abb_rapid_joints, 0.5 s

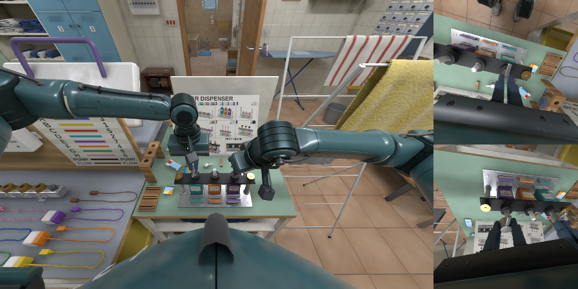R joints 78 39 -82 132 -121 89 72, 387 -78 202, 40 14 -90, -33 94 0, 22. L joints 101 28 -106 108 96 -77 -101, 409 77 184, 1 0 -100, -3 100 0, 8. Torso joints 453. Base. Head 0 44. Camera 109 0 565, 73 0 -69, 0 -100 0
T_ROB_R: MoveAbsJ [77.8,38.5,-81.9,132.4,-120.8,89.1,72.1], vmax, fine, tool0;
T_ROB_R: g_MoveTo 22.0;
T_ROB_L: MoveAbsJ [101.4,28.0,-106.2,107.8,96.3,-77.0,-100.7], vmax, fine, tool0;
T_ROB_L: g_MoveTo 7.7;
Set_torso [452.6];
Set_base [0.0,0.0,0.0];
Set_head [-0.1,43.6];

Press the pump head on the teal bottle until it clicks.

T_ROB_R: MoveAbsJ [76.5,36.8,-83.2,128.1,-123.2,86.6,69.1], vmax, fine, tool0;
T_ROB_R: g_MoveTo 13.9;
T_ROB_L: MoveAbsJ [101.6,28.1,-105.7,108.0,97.0,-77.6,-101.2], vmax, fine, tool0;
T_ROB_L: g_MoveTo 33.7;
Set_base [0.1,-0.1,0.0];
